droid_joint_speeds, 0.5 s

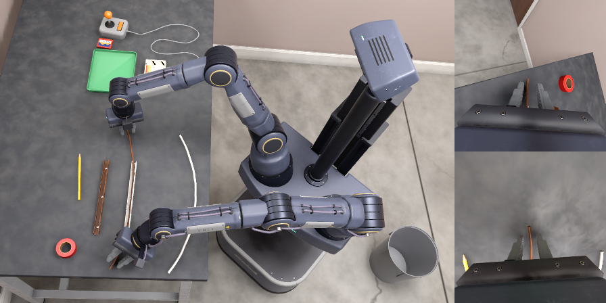R joints 34 19 -15 81 -9 66 -105, 358 -569 825, 0 0 -100, -87 49 0, 27. L joints -43 83 -14 23 -16 48 71, 680 -260 832, 61 -26 -75, 26 -83 49, 26. Torso joints 347. Camera 793 77 2144, -41 -23 -88, -66 74 12

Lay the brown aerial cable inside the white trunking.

[-0.07, -0.12, 0.02, -0.25, -0.03, 0.38, 0.01, 0.59, -0.17, -0.45, -0.04, 0.54, -0.02, -0.05, 0.07, 0.59, 0.000]
